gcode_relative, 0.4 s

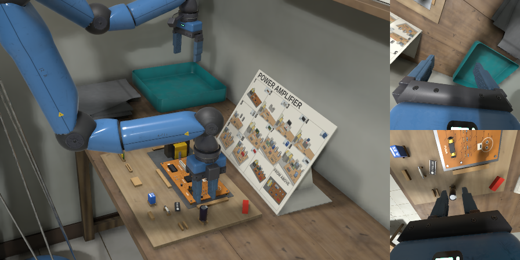R 490 -343 88, 0 0 -100, 100 1 0, 34. L 680 187 276, 0 0 -100, -29 96 0, 94. Base. Camera -13 -1243 870, 40 77 -49, 90 -44 4

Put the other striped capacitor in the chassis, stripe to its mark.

T1 G91 G1 X-9.8 Y-14.3 Z-0.8
